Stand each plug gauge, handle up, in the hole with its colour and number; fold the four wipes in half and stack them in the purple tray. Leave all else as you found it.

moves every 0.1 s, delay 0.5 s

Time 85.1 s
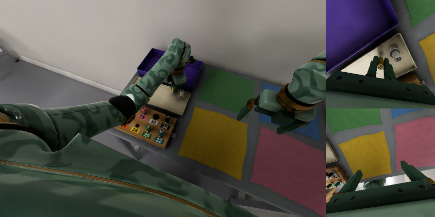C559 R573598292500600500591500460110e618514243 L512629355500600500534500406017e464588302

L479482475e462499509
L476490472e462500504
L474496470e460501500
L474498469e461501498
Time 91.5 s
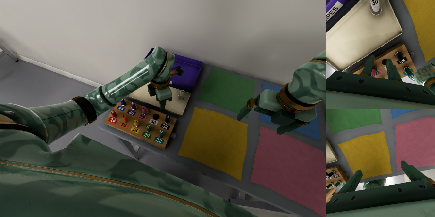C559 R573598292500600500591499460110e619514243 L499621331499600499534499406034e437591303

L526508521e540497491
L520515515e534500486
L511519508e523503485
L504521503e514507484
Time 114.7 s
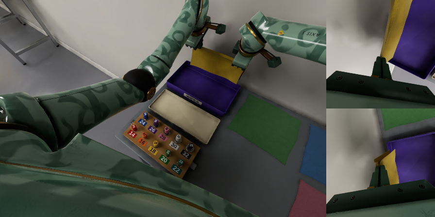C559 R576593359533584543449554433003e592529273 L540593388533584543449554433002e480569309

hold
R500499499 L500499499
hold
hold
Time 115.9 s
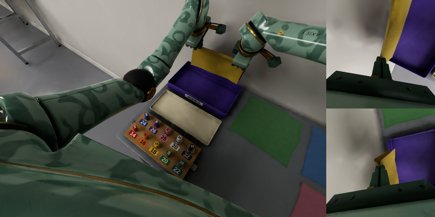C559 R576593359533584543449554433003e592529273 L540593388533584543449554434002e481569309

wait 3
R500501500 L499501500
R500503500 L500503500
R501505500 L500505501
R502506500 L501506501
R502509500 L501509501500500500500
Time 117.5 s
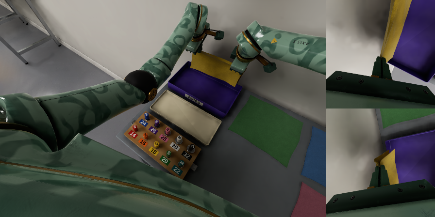C559 R577601360532585542448553433003e590534273 L541601389533584543448554433002e482569308

R495512493 L495511494
R494512491499500500500 L493511492
R493510490 L492511490
R493509490 L492510490499500501500
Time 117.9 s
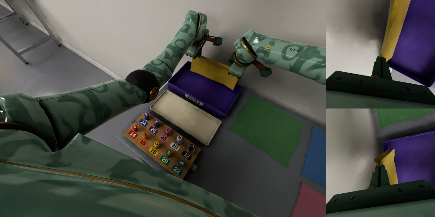C559 R578607360531585542448552433003e589538274 L542607389533585542448553433002e483569307

R493509490499500501500 L492510490e492513495
R493510490 L493510491
R493510490 L493510491
R493510490499501500500 L493510491499500500500
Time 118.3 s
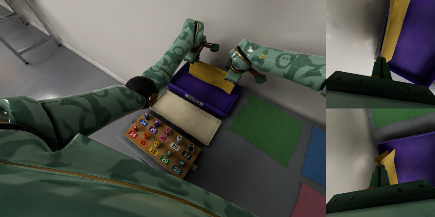C559 R575612357531586541448551432003e590540273 L540612386532586541448552432002e481575304

R493510491 L493510491499500501500
R493511491499500500500 L493510491
R493511491 L493511491
R493511491499500501500 L493511491499500501500
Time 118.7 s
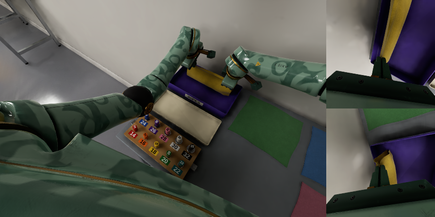C559 R572617353530586540447550432003e591542272 L537616382531586540447551432002e478580301

R493511491 L493511492
R494511492 L493511492
R495511492499500500500 L493511492
R494512491 L494511492499500500500
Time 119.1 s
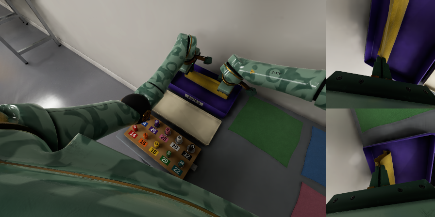C559 R570621349530587539447549431003e590544272 L534621379531587539446550432002e476585298

R494512491 L494512492499500501500
R494512492499500501500 L494512492e493507495
R494512492 L494511492
R495510493 L494511493
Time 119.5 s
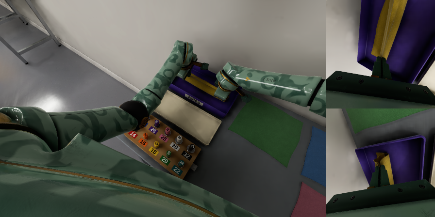C559 R567626346530588538446548431003e590547272 L531626375530587538446549431002e474589295

R495509494 L495509494
R496508495 L496508495
R497506495 L497506496
R498504497 L498505497
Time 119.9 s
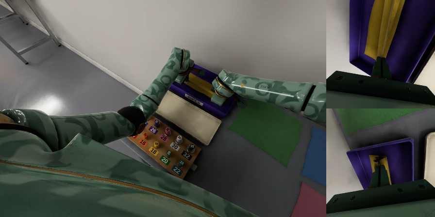C559 R564632342529588537445547430003e589550272 L528632372529588537445547431002e471592292

R499503498 L498503498
L499502499
R500500499 L499500499
hold
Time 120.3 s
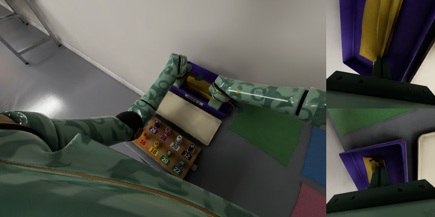C559 R562635340529588537445547430003e588552271 L527635370529588537446547431002e470594289

hold
L500500500
hold
hold
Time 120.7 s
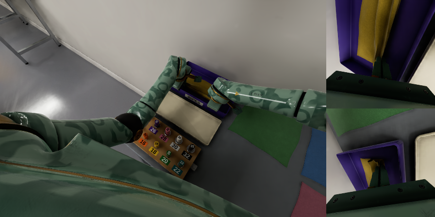C559 R562636340529588537445547430003e588553271 L526636370529588537446547431002e470595289

R501500500
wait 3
R500499499499500500500 L499499499499500501500
R499499498498500501500 L498499499497499502500
R498499497497500503500 L498499498496499503500
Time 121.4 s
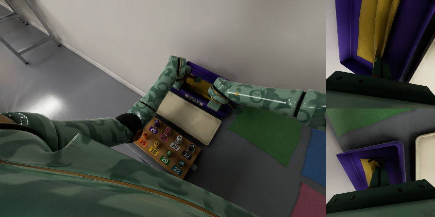C559 R562637340529588537445547430003e588553271 L526636369529588537446547431002e470595289

R498499496495500504500 L497499497495500504500
R498499496494500504500 L496500496494500505500
R497499496493500504500 L496499496494500505500
R497499496493500505500 L497500496494500505500
R497499496494500505500 L497499496494500505500
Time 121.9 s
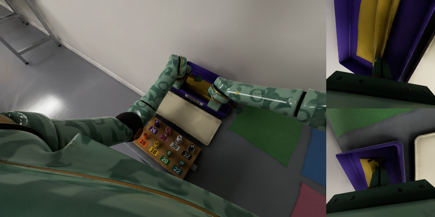C559 R562636339527590535444544429003e589553271 L526636369527590534445544429002e470594290

R497500495494500505500 L496500496493500505500e507491508
R497501495494500505500 L496500496493500505500e509491506
R498501496495500503500 L497500496e505495503
R498501496 L498500497498500502500e500499501
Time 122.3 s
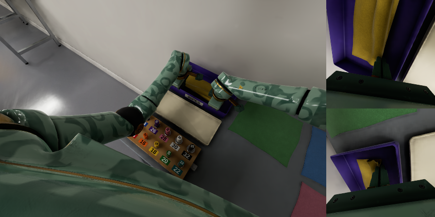C559 R561636338521594526442533426003e589552271 L525636367521594527442534426002e471591294

L498500497
R499500497 L498500498
hold
hold
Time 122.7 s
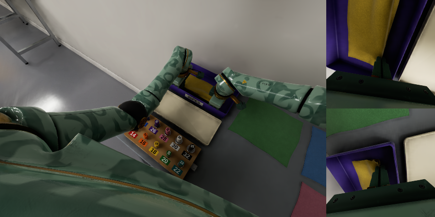C559 R559636336514597518440523423003e588553271 L523636366515597518440524424002e474588296

hold
R500500500500500501513 L500499500501500500514
R501499501 L500499501
R501499501 L501500501
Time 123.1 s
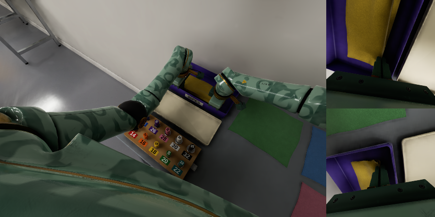C559 R559637335514597518440523423003e589552271 L523636365514597517440522423002e473588296

R500499501
L501499500
hold
R500498500 L500498499
R500496500 L500497499
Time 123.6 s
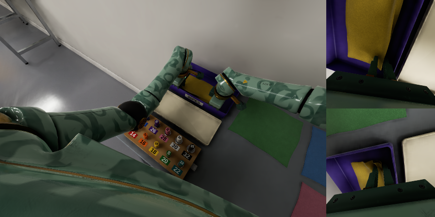C559 R559636336513597518440522423016e589553271 L523636365514597518440523424016e473588296

R500494500 L500495500
R500493499 L500492500
R500491499 L499490499
R499489499 L499489499
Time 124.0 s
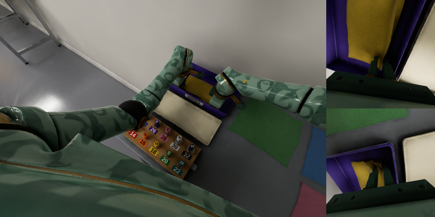C559 R559636336513597518440522423016e589552271 L523636365514597518440523424016e474588296

R499487499 L499487499
R500486499 L500486499499499500500
R501485501498499500500 L499486498498498501500
R501486502497497501500 L498486497497496502500
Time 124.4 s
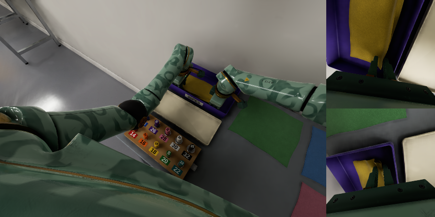C559 R559633336513597518440522423016e590551271 L523633365514597518440523424016e473588296

R502486502496495502500 L498486496497495502500
R504486500496495503506 L499486494496495502506
R505487499496495503500 L501487491496495503500
R506488497496495503506 L502488490496495503507
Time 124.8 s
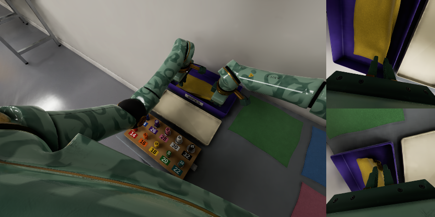C559 R559628336513598517441522423016e591547271 L523628365513598517441522422016e473587298

R508490495496495502500 L503490488495495502500
R509492494496495502505 L504493486495495502505e500495505
R509494494496495502500 L506494485496495502500
R509495493496495503506 L505494486496495503506
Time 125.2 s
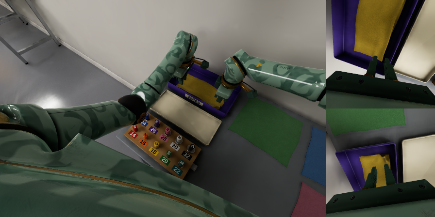C559 R561622336509599513446515417022e592543271 L522622363509599513446516417022e474585300

R509496493496495502500 L505495487496495502500
R508496494496495502506 L505496488496495502506
R506496495497496502500 L504496489497496502500
R505496496498497501505 L503496491497497501506
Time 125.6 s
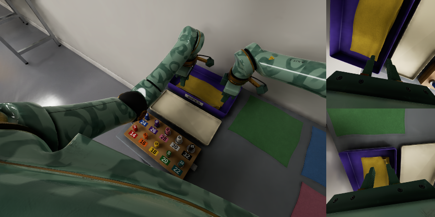C559 R564619334505600507452509413033e595541270 L524619357505600507452509413032e474583301

R504497496498498501500 L502497493498498501500
L502498495
R501499499499500500500
L500499499499500500500
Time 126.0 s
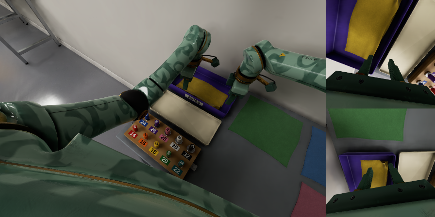C559 R568617332501600502458502409045e598540268 L526617352501600502458503409044e475582302

hold
hold
hold
B501492492
